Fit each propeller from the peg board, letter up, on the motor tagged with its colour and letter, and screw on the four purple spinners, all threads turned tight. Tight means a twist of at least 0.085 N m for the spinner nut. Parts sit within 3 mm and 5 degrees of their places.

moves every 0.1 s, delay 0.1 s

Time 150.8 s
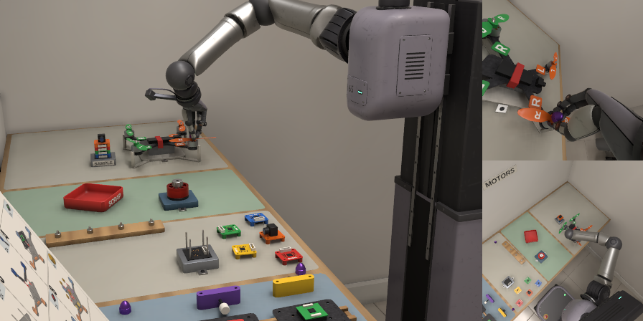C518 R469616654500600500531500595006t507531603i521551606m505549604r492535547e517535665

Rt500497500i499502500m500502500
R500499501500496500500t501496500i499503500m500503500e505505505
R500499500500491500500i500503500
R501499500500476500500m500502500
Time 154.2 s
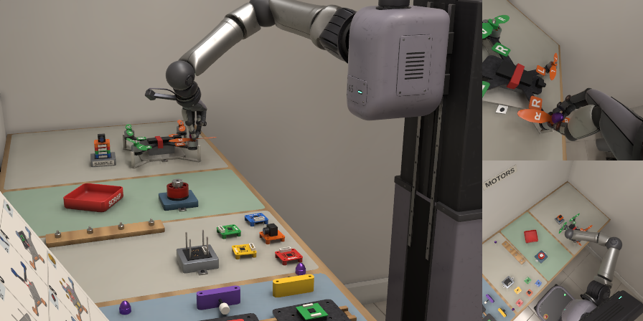C518 R469616654500600501531499595005t506531603i521549605m505548604r492534549e517536666

Ri495484493m500490495
Rt509515494i497490496m500494497
Rt501503500i500498500m500499500
R499498500t500499500i501500500m500501500
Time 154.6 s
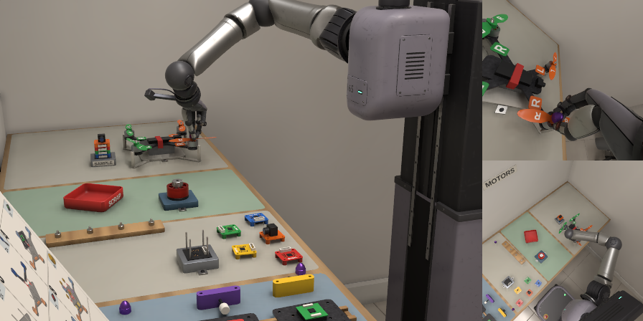C518 R469616654501600501532499595006t506531603i521550606m505549604r492535548e517536665

R499498501t500498500i500502500m500502500
R500499501499497501500t501497499i500503499m500503499
R500499501499492501500t502496500i500505500m500505500r500499502
R500499500500480500500t505495501i499504500m500506501r500499504
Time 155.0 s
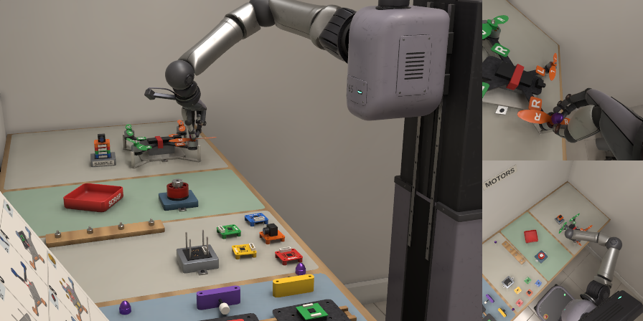C518 R469616654500600500531500595013t505527603i522553605m505552604r492535548e517536666

R501499500500463500500t507495501m501504501r500499505
R501499500500447500500t506497501i499500500m500500501r500500505
R501500497499436500500t503500501i499500500e564562537
R501500497500439500500m500499500r500500502e568571530
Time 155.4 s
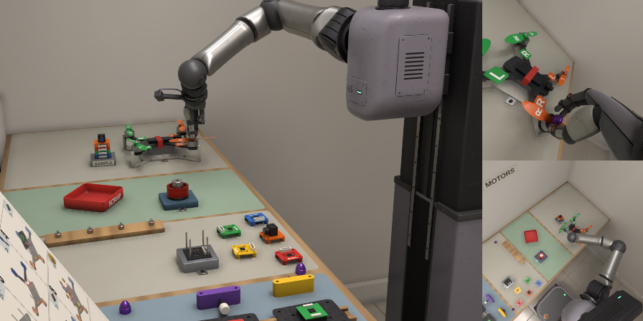C518 R469616655500600500491500600022t512522604i521556605m505556605r492534554e524539671

R501499498501458501500t500501500
Rr500500501
R500498500502491501500
hold
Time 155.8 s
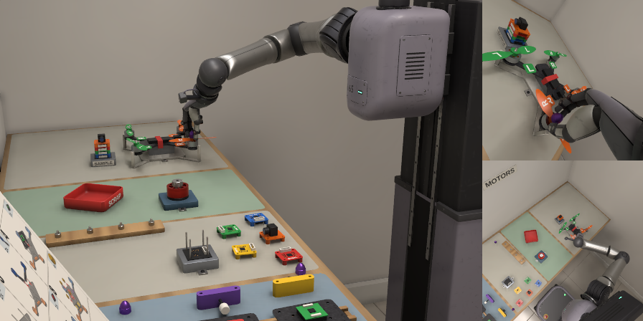C518 R469616654500600500449500586020t513523604i520556605m505555605r492534555e541557679

hold
hold
hold
Rt500505500i500494500m500495500
R501499498
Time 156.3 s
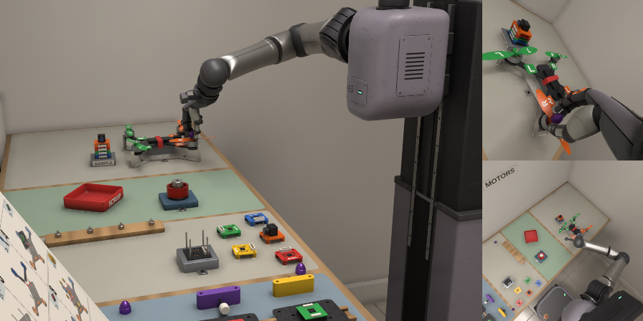C518 R469616654500600500447500585020t513523604i520556606m505555605r492534555e542558679

R501499497i500494500m500495500
Rt500501500i500498500m500499500
Rt501512496i498493497m500495497r500500499
R501500497500504500500t503524490i497487494m499489494r500500497
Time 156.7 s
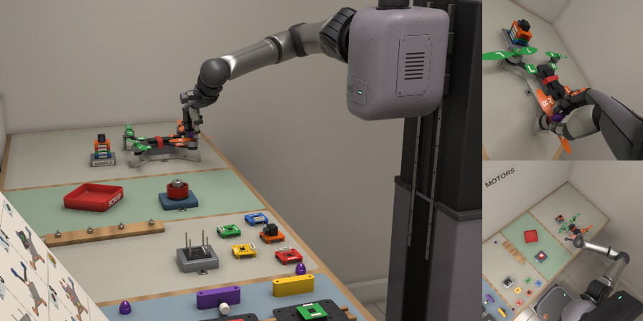C518 R469616654500600500447500585013t513526605i521552606m505551606r492534555e542558679

R500500497499523500500t504531484i497482492m499485492
R499499498500546500500
R499498500500565500500t503528486r500500498e431432466
R498498500501572500500t505527487i494486494m500483492r500500498
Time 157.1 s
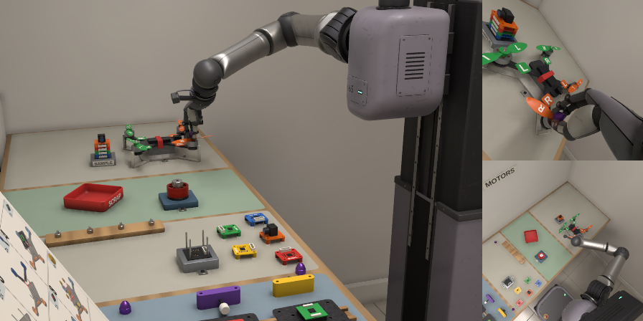C518 R469616653500600499471501596006t511531603i523548605m504551605r492534552e535550677

R498498500502558500500t507526487r500500498
Rt511527487r500500498
Rt514525488i497487494m498484492r500500498
Rt515523489i498487494m497486492r500500498
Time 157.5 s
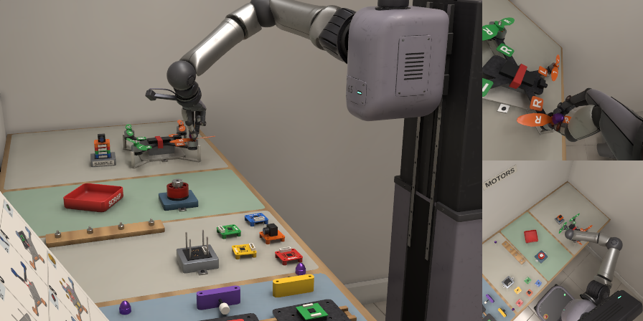C518 R469616654500600500529500596006t504531602i520549605m508551605r492534550e518536667

R499498497500502500500t516524489i497487494r500501498
hold
Rt515525488i495484493m499488494
Rt515527486i496482491m500488494r499501499
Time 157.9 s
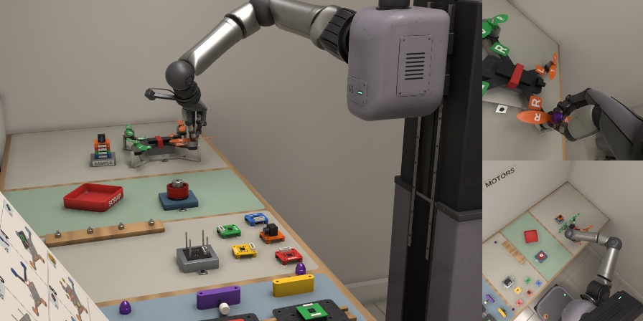C518 R469616654500600501532499595006t507531603i521550605m505548603r492535548e517536666

Rt513522490i497484494m500490496
R498498500t505509497i498494498m499496498r500501500
Rt498499500i496502501m498501500r501499501
R498499501t499498500i498502500m499502500
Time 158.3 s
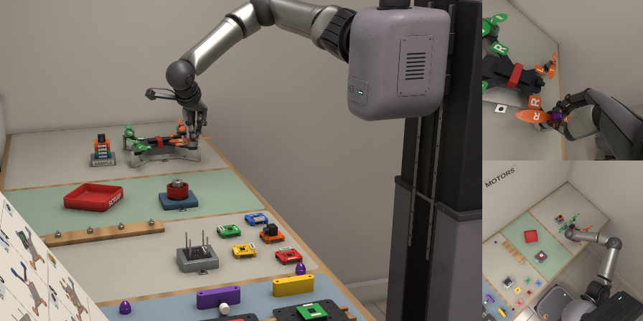C518 R469616654500600500532500595006t507531603i523551605m505549604r491536547e517536666

R499499501500499500500t500497500i499503500m500503500
R500499501500494500500t501497500i499504500m500504500
R500499501500487500500t501497500
R500499500500470500500i500502500e520512517
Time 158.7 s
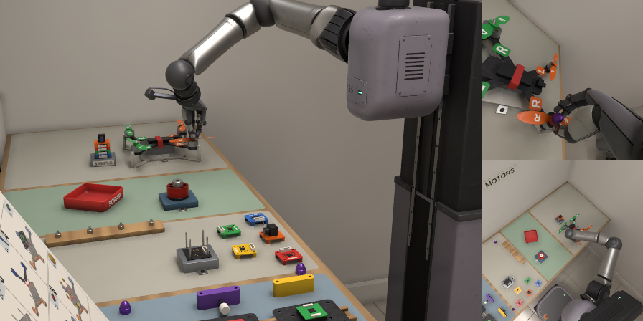C518 R469616654500600500529500596015t506526603i521554606m505553604r492535548e517536666

R501499500500453500500m500499500
R501499499499439500500
R501500498499435501500
R501500497500449501500t501501499
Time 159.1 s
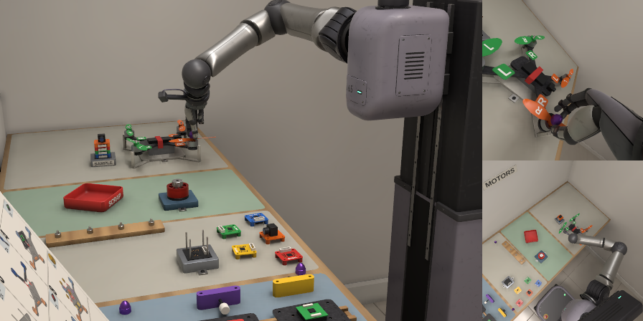C518 R469616655501600499480501598017t507524603i521556606m505553604r492535548e527542673

hold
Rt503499501i499500500m500501501r500500503
Rt504498502m500502501r500499505
R500499499m501502501
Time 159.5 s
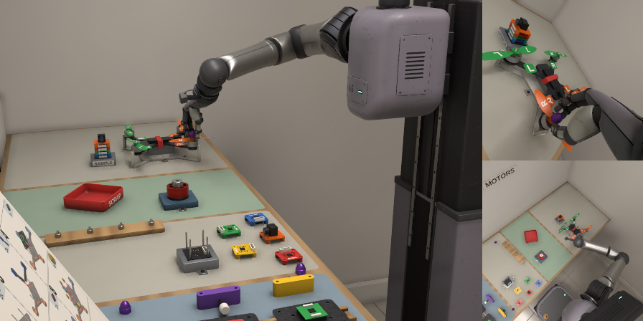C518 R469616654500600500448500585017t509524603i521556606m505553605r492534550e542559678

Rt503499501r499500504
Rm500502500r499500503
Rm500501500
hold
hold
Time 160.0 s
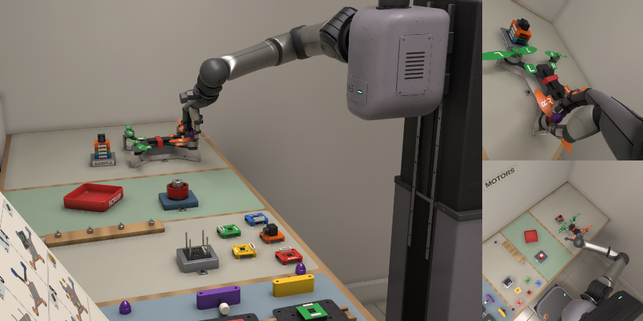C518 R469616654500600500448500585020t512523604i520556606m505555605r491534555e542559679

Rt500505500i500494500m500495500
R500500498
Rt500505500i500493500m500495500
R500499497t501501500i500498499m500499500
Rt502513495i498492497m500495497r500500499
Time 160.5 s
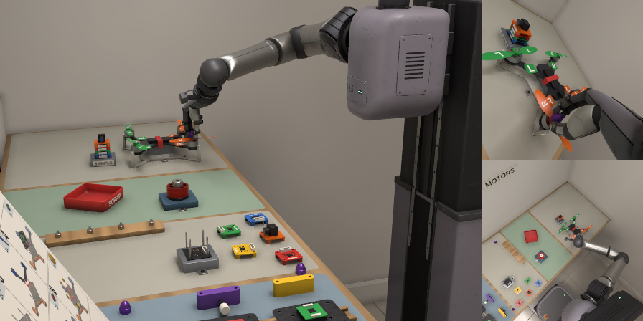C518 R469616654500600500448500585013t512526605i521551606m505551606r491534555e542559678

R500500497500503500500t503526489i497486494m499489494r500500498
R500500497500519500500t504533483i496482492m499484491
R499499499500539500500t504530484i497482492r500500498e448439483
R499498500501558500500i497481492r500500498e433430469
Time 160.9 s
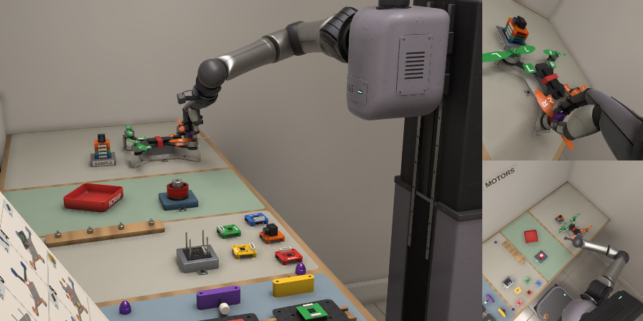C518 R469616654500600499456501590009t512529604i518551606m506551605r491534553e540557678

R499498499501570500500r500500498
R498499497501562500500t507531484i497484493r500500498
R500499496501541500500
R500498496t515531484r500501498
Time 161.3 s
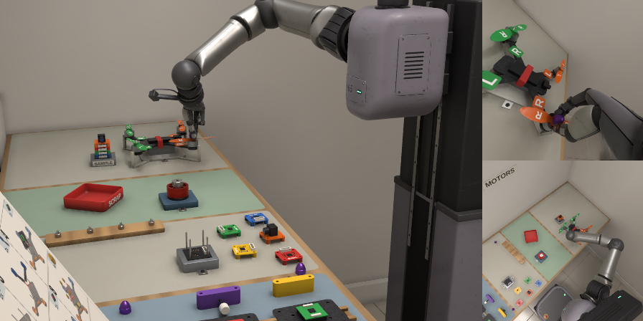C518 R469616654500600500521500598007t504530603i519548605m507550604r491534551e520538669

hold
Rt515528485m497484491r500501498
hold
Rt515526487m499487493r500501498
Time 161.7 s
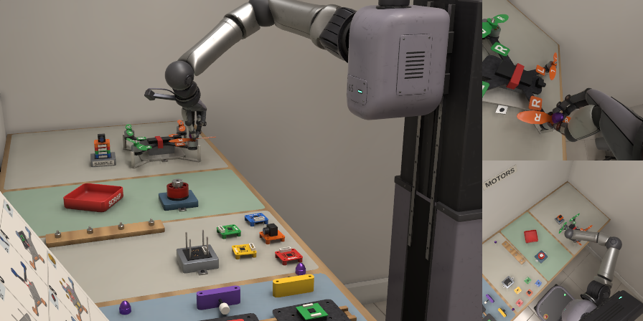C518 R469616654501600501532499595003t506532602i522549605m502546602r491535549e517536665

Rt507512496i497491497m503498499r500500499
R498498501t499498500i499498499m503506503r500500501
R499498502t499497500i499499499m502507502
R498499503t498496500i499500499m501508502
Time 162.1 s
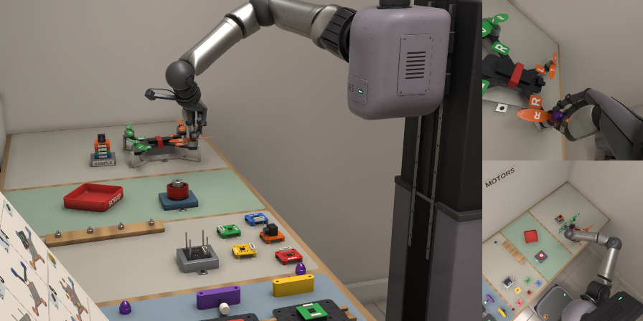C518 R469616653501600500532499595004t506532602i523553606m504544602r491535548e517536665

Rt499495500i499501499m501509502
Rt502490501i499508500m501512502r500499502
R500494500t506489502i499508500m501512501r500499504
R501486499t507491502i498505500m501506501r500499505
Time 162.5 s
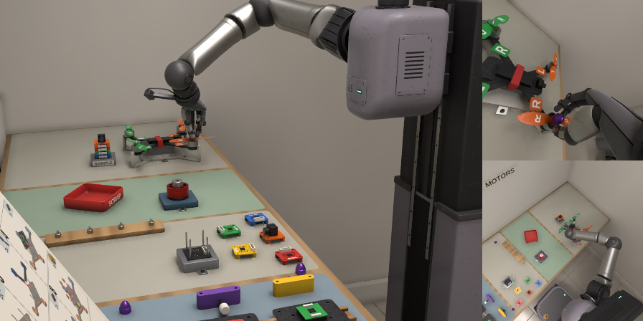C518 R469616654500600500531500595021t506524603i522557605m505557604r491535550e517536666

R503476495500498501500t505496501m500500501
R505468488500496501500t503500500r500500503
R511468472500491500500t501501500m500499500
R518475453500486500500
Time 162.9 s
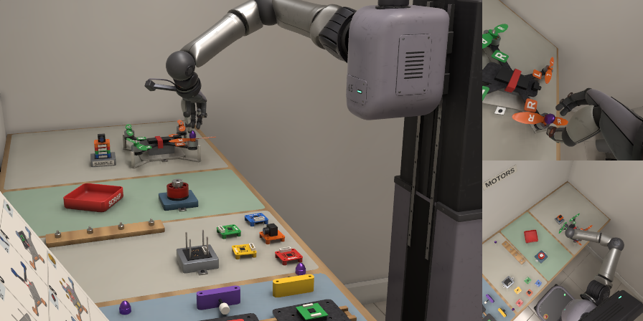C518 R469609652500600500529500596029t512518604i520560605m505560605r491534555e519535667

R524484437500480500500e489486487
R527492429500476500500e482484480
R528497427500472499500e476482472
R528499427500469499500e473481467
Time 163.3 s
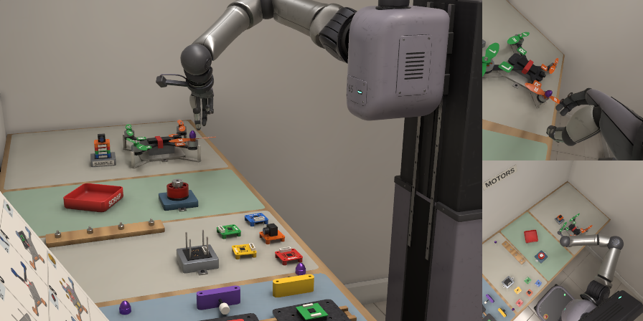C518 R476604634499600500508500600029t512519604i520560605m505560605r491534555e517531665

R528500428500467499500e471481460
R528500428500465499500e471482456
R528500430499464499500
R527500431499463499500
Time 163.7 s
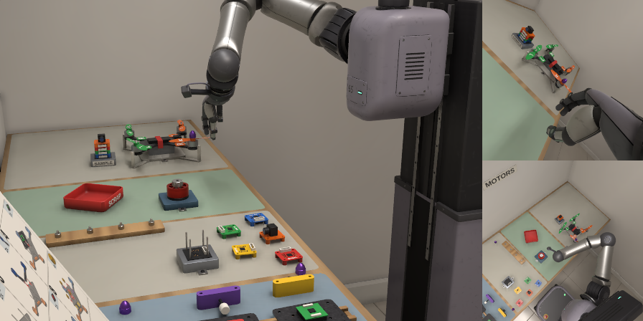C518 R484604611500600501472499596029t512519604i520560605m505560605r491534555e508525653

R527500432499462500500e477487446
R527500432500461500500e479490444
R527500432500460500500e483493443
R526500433500459499500e488494443
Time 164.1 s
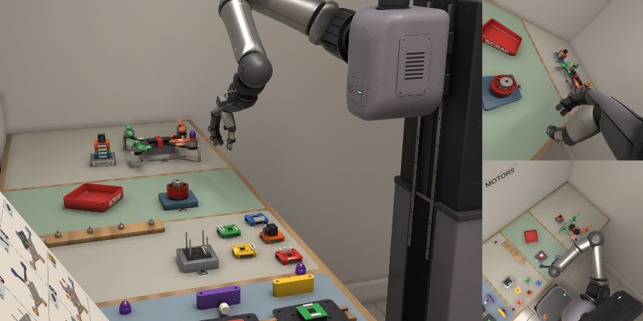C518 R492604590499600501436499577029t512519604i520560605m505560605r491534555e500520636

R526500433499459499500e492495445
R526500433499459499500e495496447
R526500433499459499500e498499450
R526500433500459500500
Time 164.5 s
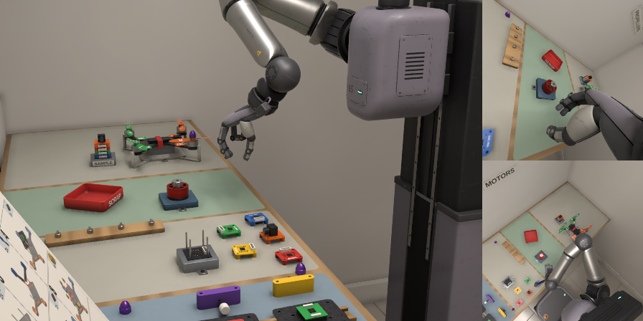C518 R500604569500600501409500542029t512519604i520560605m505560605r491534555e497519618

R526500433500460500500
R526499433499460500500
R527499433499461500500e506502460
R527499433499461500500e507504463
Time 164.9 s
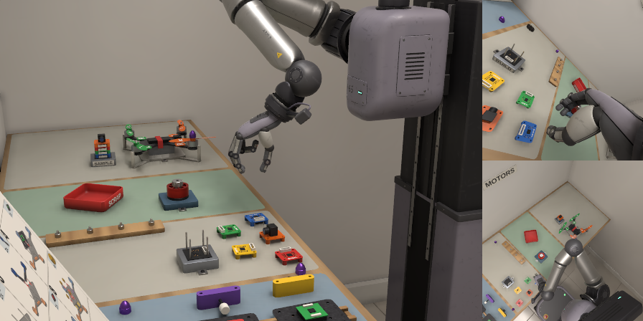C518 R507604548500600501400500499029t512519604i520560605m505560605r491534555e498518602

R527500431500462500500e508506462
R526500430500464500500e510507462
R527500429500465500500e511508463
R527500428499467499500e513510463
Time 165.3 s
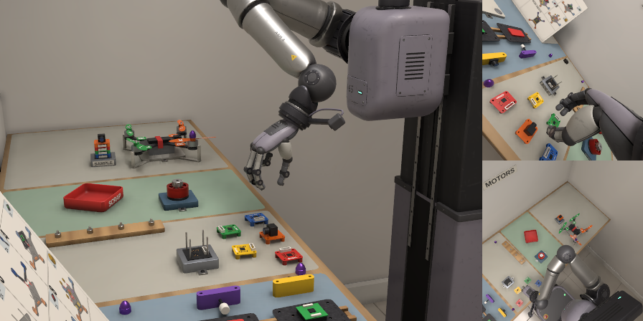C518 R515604526500600501409500459029t512519604i520560605m505560605r491534555e500519590

R527507430499469499500e514515461
R525518433499471500500e515523459
R521533445499475500500e513531462
R515546460499480500500e510535469
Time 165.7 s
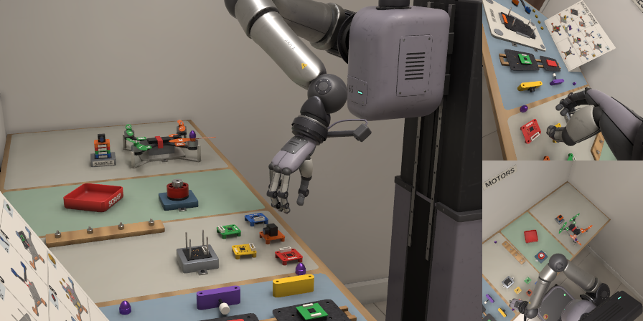C518 R524607505500600501427501431029t512519604i520560605m505560605r491534555e504524577

R508546476499486500500e505535479
R504537489500491500500e500532489
R501524496e496525498
R500513499e495518502
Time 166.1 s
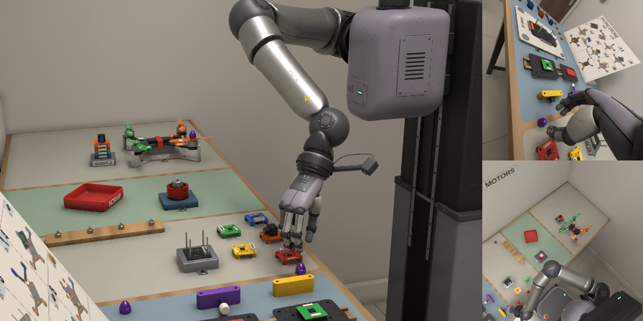C518 R527620496500600501439500421029t512519604i520560605m505560605r491534555e507534569

Re495512504
R500502500
hold
hold
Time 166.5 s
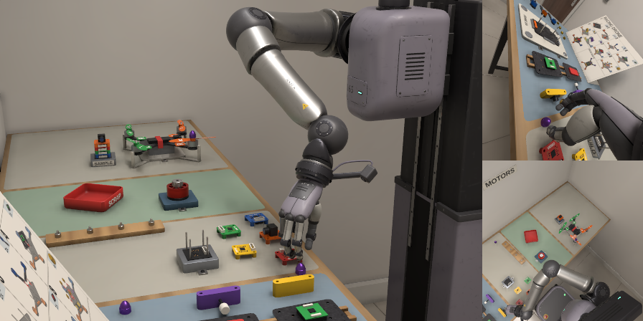C518 R527622496500600501440500420029t512519604i520560605m505560605r491534555e505539569

hold
hold
hold
R500500501
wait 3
R500505500
R499511500499500500500
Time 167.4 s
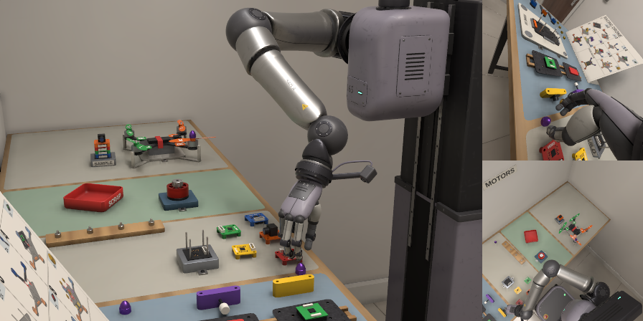C518 R526623496500600501440500420029t512519604i520560605m505560605r491534555e505539570

R499517500
R499520500
R499518500
R500515500
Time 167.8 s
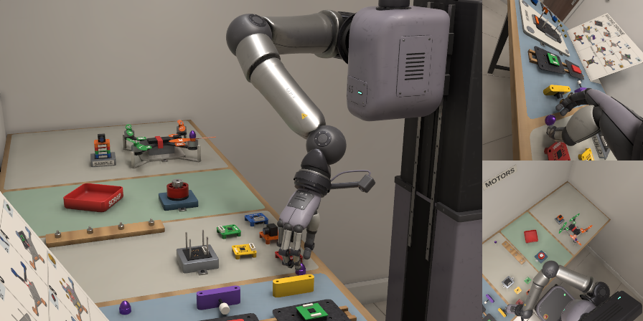C518 R526628496500600500440500420029t512519604i520560605m505560605r491534555e505542569

R500509500
hold
hold
hold
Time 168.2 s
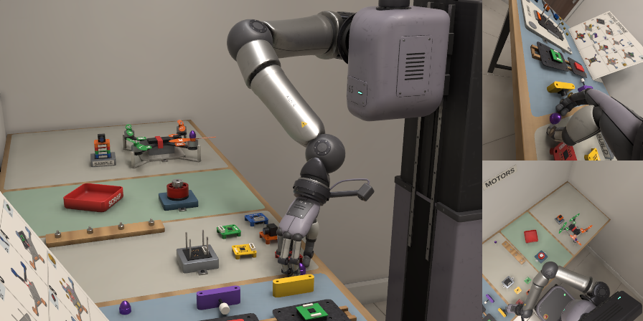C518 R526631496500600500440500420029t512519604i520560605m505560605r491534555e506545568

hold
Rt500507500i500493500m500495500
Rt500509500i500491500
Rt500504500i500496500m500495500
Rt500503500i500496500m500495500
Rt500503500m500495500
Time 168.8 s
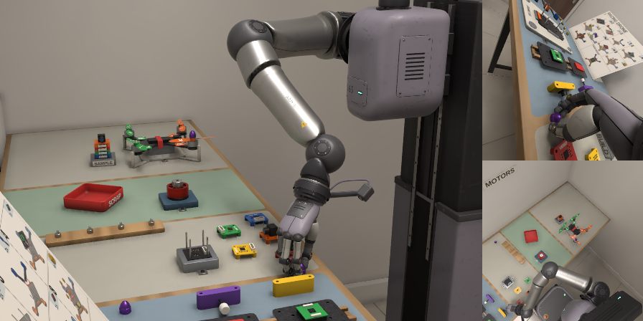C518 R526631496500600500440500420016t512525604i520553605m505555605r491534555e506545568

Rt500501500i500499500m500499500
Rt502513496i498494498m500494497r500500499
R501498500t504525489i497487495m499489494r500500497
R501488501t504527487i498485494m499488494
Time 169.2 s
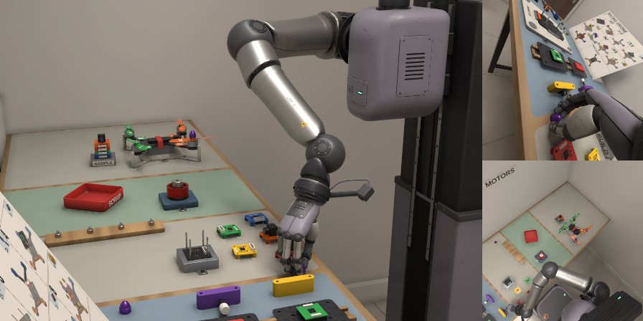C518 R526631496500600500440500420012t512527604i520552605m505551605r491534555e506545568

R500474502t503522490m499489495
R496455506t502517493i498487495m500491496r500500498
R492439512t502515495i497488496r500500498
R485431522t502513496i497490497m500494498r500500498
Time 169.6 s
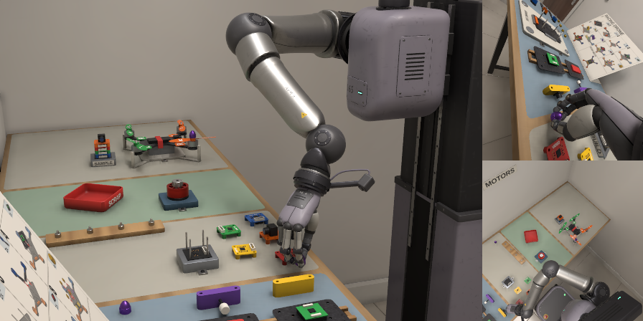C518 R526625497500600500440500420008t512530603i522552605m505549604r491534552e505540570

R479432533t502512496i497491497m500495498r500500498e485452549
R471445547r500501498e482460562
R464460557t503511496m500496498r500501498e482469572
R459477565t502510496i498492497r500501498e484479578
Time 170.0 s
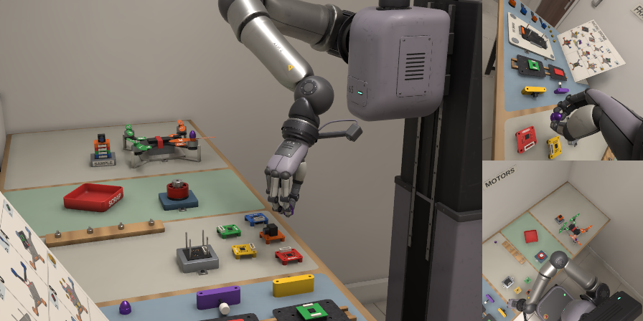C518 R520604506500600500440500420009t512529604i521552605m505549604r491534550e500525583

R456489569t502509497m500497499r500501498e488488582
R455496571t502511497i498491497
R455499572t502513496i498490497m500496498r500501499
R455500572t502516494i498489496m500494497
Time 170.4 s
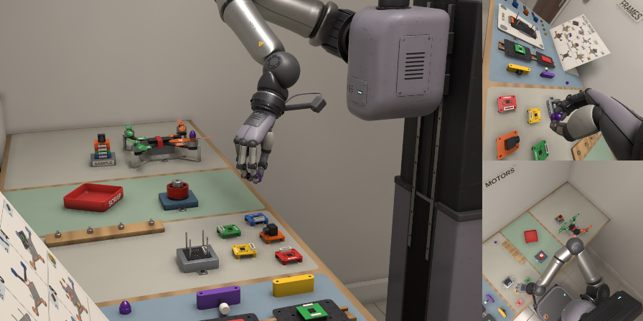C518 R506599527500600499440499420010t512528604i520552605m505549604r491536547e496520609

R455499571
R456499570t502514495m500495498
R458499567
R464500557t503513496
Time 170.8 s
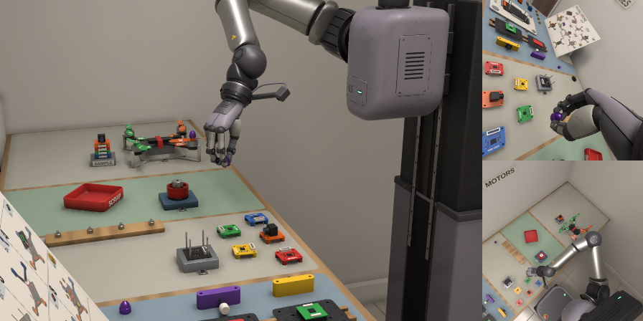C518 R491599549500600500440500420009t512529603i521551605m505549604r491536547e500520635

R472500544t503512496i497490496m500496498e522507541
R483500526t502511496e514506525
R491500513t502511497i498492497m501497499
Rt502507498i499493498m501499500
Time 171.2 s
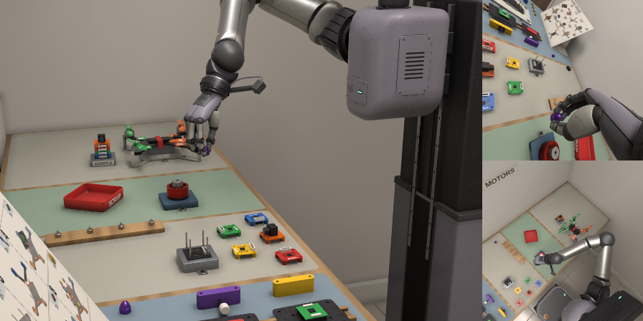C518 R482599565500600499440499420009t512528604i520551605m504549604r491536547e508522651

R499499501t502509498
Rt502509497
Rt501508498
Rt501506498m500499499 B500499500
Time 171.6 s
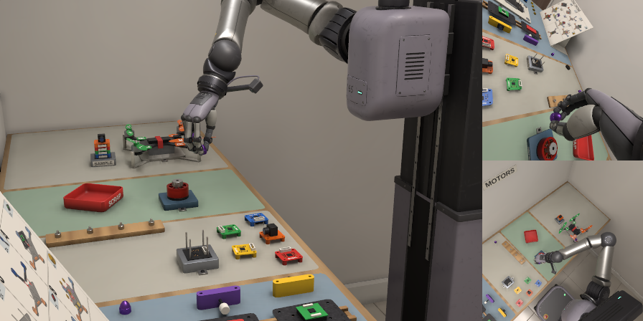C518 R480599567500600500440500420010t512528604i521552605m505550605r491536547e509522652

Ri498493498 B500492500
Rt501505499 B500478500
Rt501507498 B500463500
Rt502509497i498493497 B500451499
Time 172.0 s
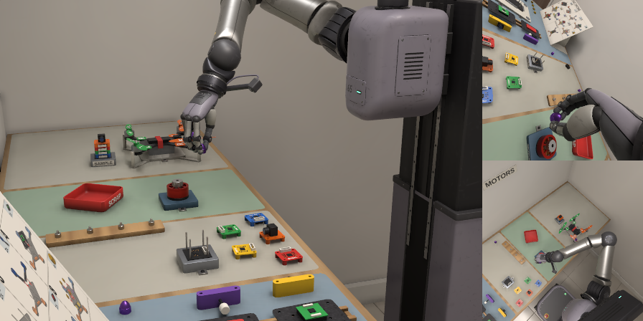C518 R480598569500600500440500420011t512527604i520551605m505550604r491536547e507522655

B500444499
B500442500
Rt502511496i498491497m500497499 B501445500
Rt502514495i498489496m500495498 B501454500
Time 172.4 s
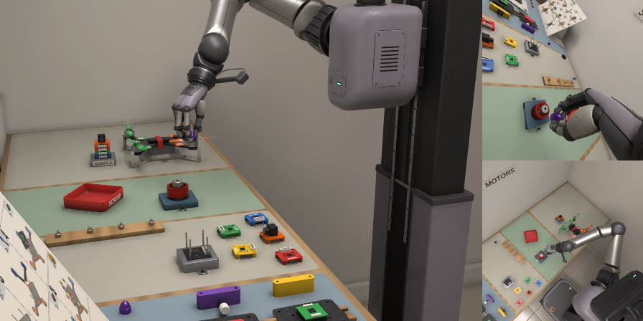C518 R473599593500600500440500420010t512528604i520552605m505550604r491536547e501522677

Rt502515495 B500466499
Rt502515495i498488496 B500482500
hold
Ri498489496
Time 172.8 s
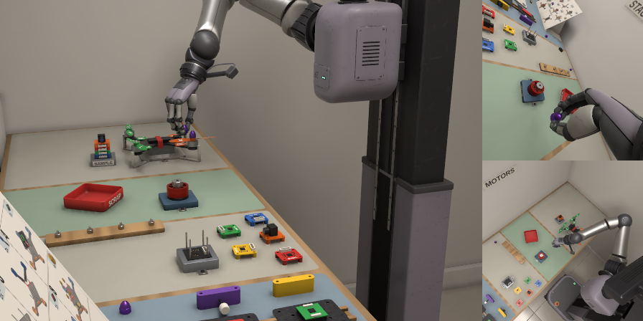C518 R468599608500600499440499420010t512528604i520551605m505550604r491536547e496522692

Rt502514495
Rt502513496
Rt502512496i498490496m500496498
Ri498490497m500496499
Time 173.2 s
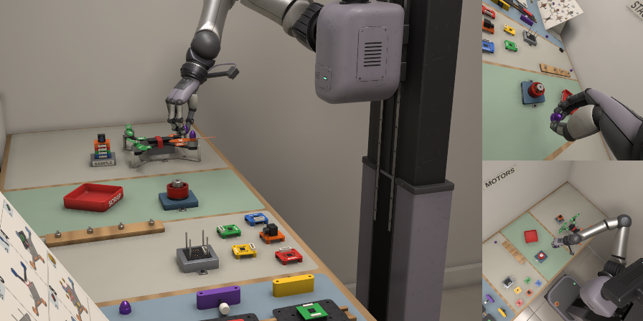C518 R468599606500600500440500420010t512528604i520551605m505550604r491536547e496522691

Rt502512496i499491497m500497499
hold
Rt502510497
hold
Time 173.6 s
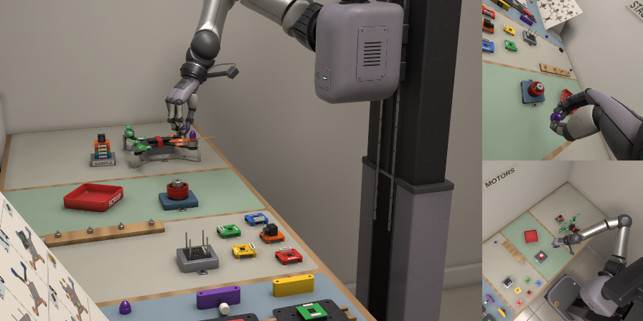C518 R468599606500600500440500420010t512528604i521551605m505550605r491536547e496522691

Rt502509497i498492497
Rm500498499
hold
R500499501500499500500
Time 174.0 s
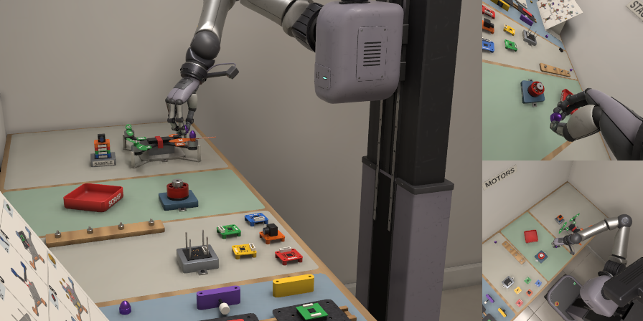C518 R468599607500600500440500420010t512528604i521551605m505550605r491536547e496522691

R499500512500496500500t503511497i498492497m500497499
R497500526500491500500t503512497i497491497
R496500539501485500500
R495499547501479500500i498491497e531510536
